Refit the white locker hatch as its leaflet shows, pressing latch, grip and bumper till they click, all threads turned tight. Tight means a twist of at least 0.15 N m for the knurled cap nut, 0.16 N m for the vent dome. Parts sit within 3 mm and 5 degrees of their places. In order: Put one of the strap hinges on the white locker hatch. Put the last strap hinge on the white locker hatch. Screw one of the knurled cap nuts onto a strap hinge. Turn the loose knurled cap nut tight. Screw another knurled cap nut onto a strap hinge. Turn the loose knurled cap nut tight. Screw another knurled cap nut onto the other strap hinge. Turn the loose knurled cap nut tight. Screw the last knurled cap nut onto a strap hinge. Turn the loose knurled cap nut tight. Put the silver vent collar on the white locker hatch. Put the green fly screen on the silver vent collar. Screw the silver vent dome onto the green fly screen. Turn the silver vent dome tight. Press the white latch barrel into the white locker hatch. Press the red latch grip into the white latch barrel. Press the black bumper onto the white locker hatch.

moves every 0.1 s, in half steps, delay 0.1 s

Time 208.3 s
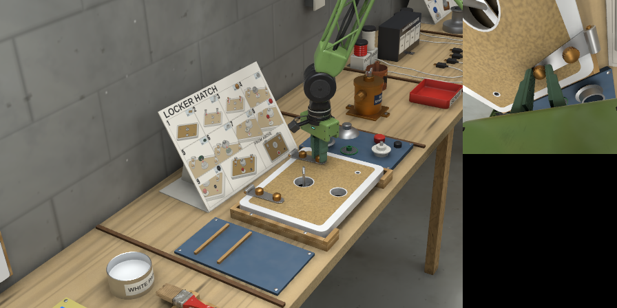C529 R548735652500600500454500589021e603570647

R500500500500568500510
R500500500500536500507
hold
hold
hold
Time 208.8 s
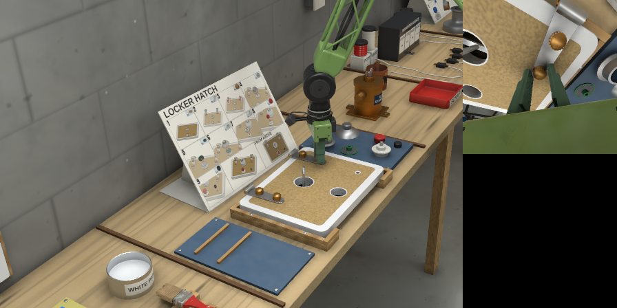C529 R548735652500600500491500600028e603570647

hold
R500500500500464500500
R500500500500430500500
R500500500500418500500
R500500500500418500500
R500500500500416500500
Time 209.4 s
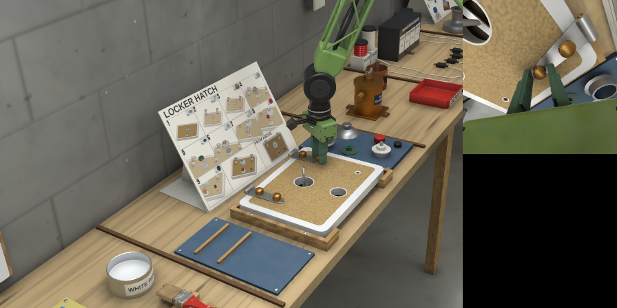C529 R548735652500600500446500584028e603570647

R500500500500416500500
R500500500500418500500
R500500500500418500500
R500500500500416500500
R498500501500416500500
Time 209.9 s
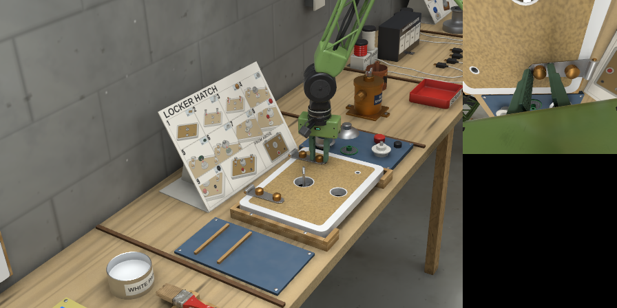C529 R548735652500600500402500522028e603569647

R498500501500418500500
R500500500500418500500
R502500499500418500500
R500500500500420500500
R500500500500420500500
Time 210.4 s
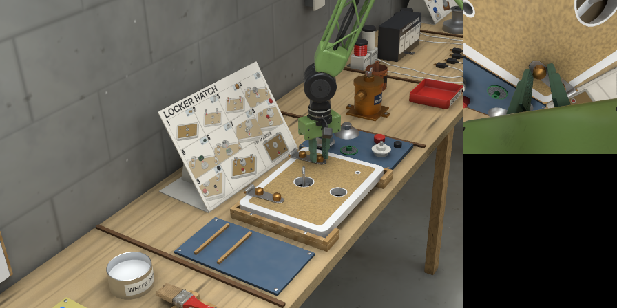C529 R548735652499600500415500447028e603569647

R500500500502420499500
R500500500502420499500
R499500498500420500500
R500500500500420500500
R500500500500420500500
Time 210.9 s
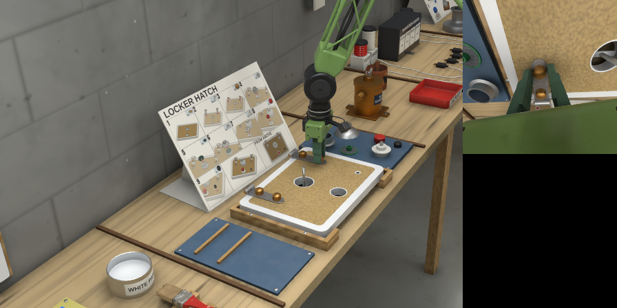C529 R548735652499600500474500403028e603569647

R500500500500420500500
R500500500500420500500
R500500500500420500500
R500500500500420500500
R500500500500420500500
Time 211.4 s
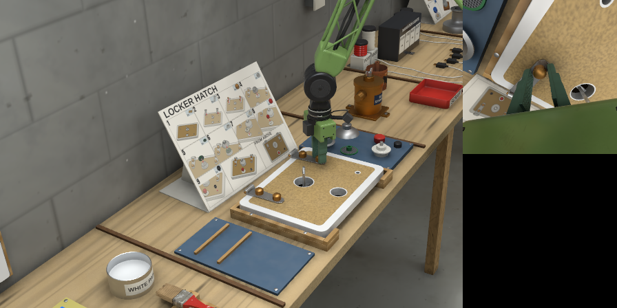C529 R548735652499600500547500412028e603569647

R500500500500420500500
R500500500500420500500
R500500500502420499500
R500500500502420499500
R500500500500418500500
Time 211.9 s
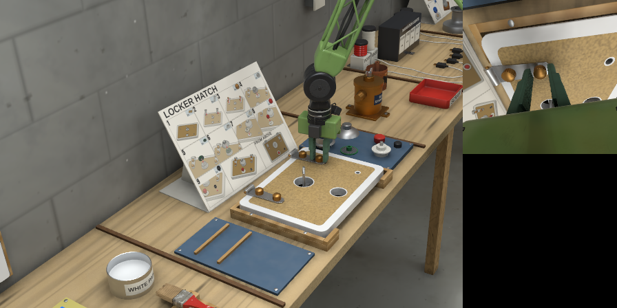C529 R548735652500600500595500467028e603570647

R500500500500416500500
R500500500500416500500
R500500500500418500500
R500500500500418500500
R500500500500418500500
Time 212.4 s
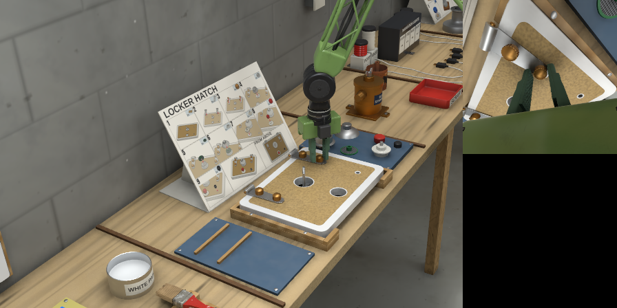C529 R548735652500600500590500543028e603570647

R500500500500416500500
R500500500500422500472
R500500500500452500500
hold
R500500500500498500500
